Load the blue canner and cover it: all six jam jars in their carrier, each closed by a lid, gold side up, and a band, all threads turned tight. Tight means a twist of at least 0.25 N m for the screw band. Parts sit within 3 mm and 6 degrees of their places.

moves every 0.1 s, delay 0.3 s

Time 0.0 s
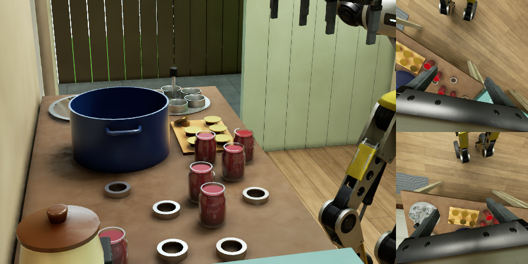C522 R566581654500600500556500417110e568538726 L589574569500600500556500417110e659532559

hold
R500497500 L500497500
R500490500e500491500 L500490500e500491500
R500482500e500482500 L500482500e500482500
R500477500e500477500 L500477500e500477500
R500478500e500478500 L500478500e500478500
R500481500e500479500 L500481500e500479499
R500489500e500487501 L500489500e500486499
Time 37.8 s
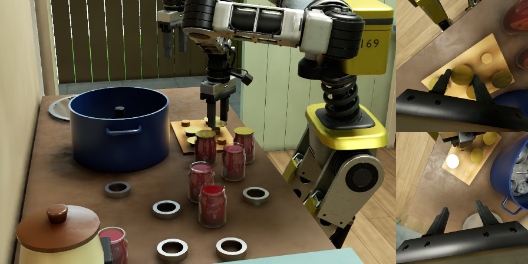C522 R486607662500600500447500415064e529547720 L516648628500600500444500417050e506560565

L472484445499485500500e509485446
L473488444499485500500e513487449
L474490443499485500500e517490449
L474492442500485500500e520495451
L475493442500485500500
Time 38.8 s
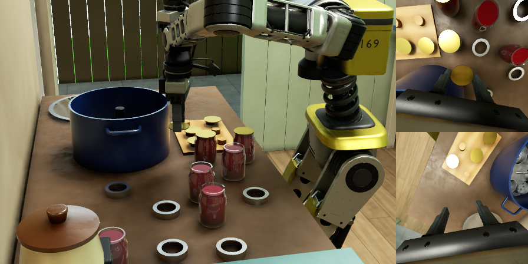C522 R486607662500600500447500415064e529547720 L490630573500600501493501400050e519548512

L480496440499485500500
L482497439499485500500
R500500500 L483498439499485501500
L484498439499486501500
L485498439499486500500
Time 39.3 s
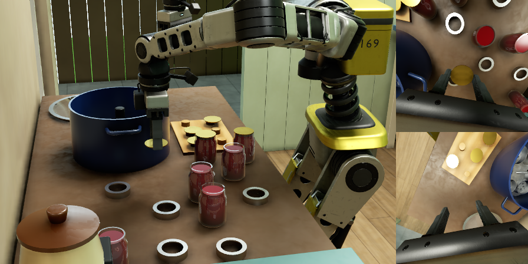C522 R486607662500600500447500415064e529547720 L479628541500600501521501402050e532550497

L486499439500485500500
L487499439500485500500
L488499438499485500500
L488499438499485500500
L489500440500486500500
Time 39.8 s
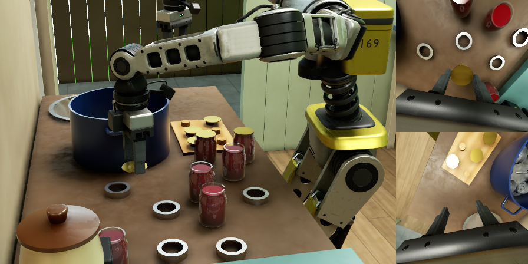C522 R486607662500600500447500415064e529547720 L471627508500600500547500412050e539555490

L491500445500487500500
L494500459499490501500
L496500475499494501500
L497500488
hold
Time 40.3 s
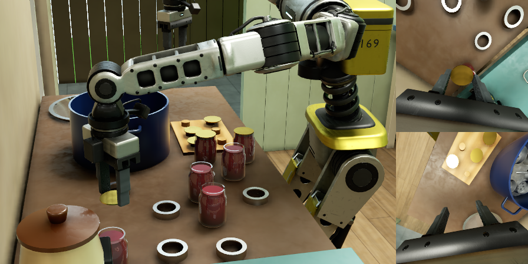C522 R486607662500600500447500415064e529547720 L466627476500600501568501427050e535560492

L500500500
hold
hold
hold
hold
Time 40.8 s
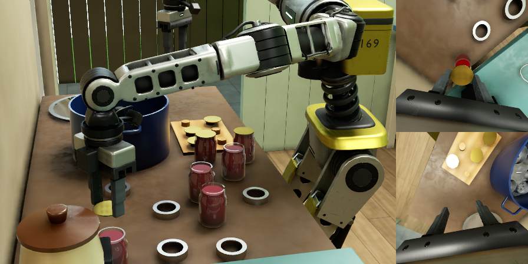C522 R486607662500600500447500415064e529547720 L465627469499600500572501431050e532562494

L500508500
L501516500
L502523500
L502524500
L501520500
L500514500
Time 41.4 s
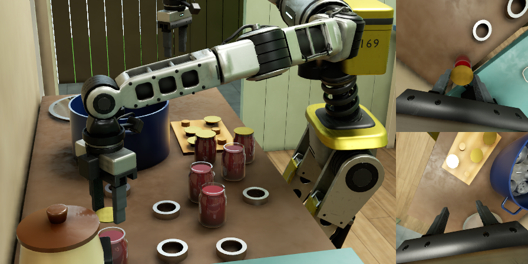C522 R486607662500600500447500415064e529547720 L465631469500600500572501431050e532563494

L500508500
L500504500
hold
L500500500500500500512
hold
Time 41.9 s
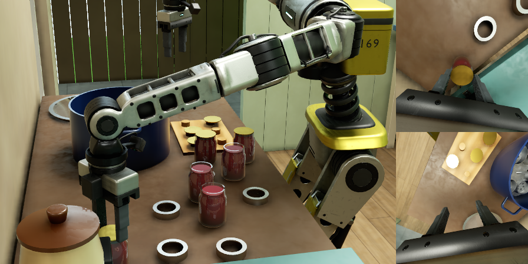C522 R486607662500600500447500415064e529547720 L466639469500600500572501431050e532567494

hold
hold
R500500500500501499500 L500499500
R500501497498502496500 L500495500
R501502493495504493525 L500491500500497500500
R502504487491507487500 L504485502500485499500
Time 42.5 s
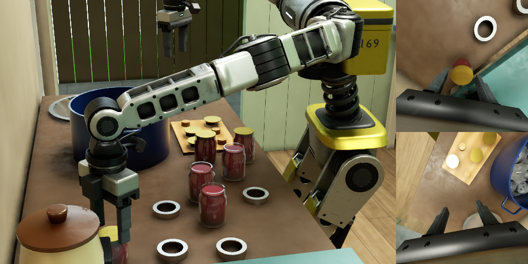C522 R486607662500600500447500415064e529547720 L466639469499600500572501431062e532568494

R502506481487509482500 L509482504500472499513
R502506478483511479500 L517487508500461500500
R502505476480512479500 L524495513500453500500
R502505475479513479500 L527499515500450500500
R501505475479513480500 L527500515500449500500
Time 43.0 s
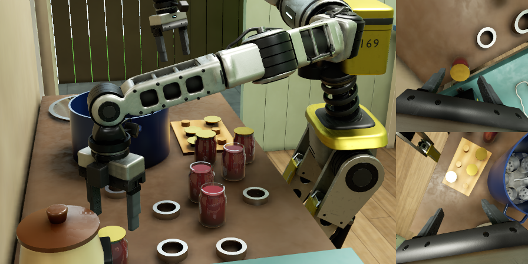C522 R486609655521596484437500422089e525549717 L468633470500600500589500454075e535564492

R499504476478512481500 L527502514500449500500
R499503476476512482500 L527504514501449500500
R498502476475513483500e499525501 L524510513501449500500
R497501476475513485500e499524500 L521517511501449500500
R496501478476512486500 L516523508500449500500
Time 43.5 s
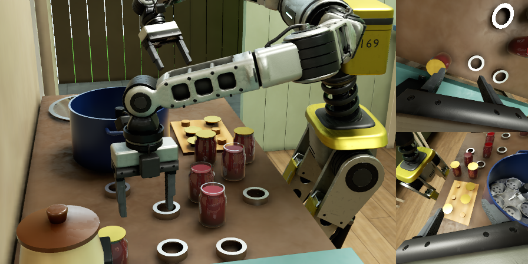C522 R487611642545568443421500439089e520560716 L482633478500600499591501542075e551561483

R496501480478511488500 L511527506500449499500
R497501486483508492500 L506528504501452500500
R498501491489505495500 L504526502500456500500
R499500496495503497500 L502519501500467500500
R500500499498501499500 L500512500500479500500
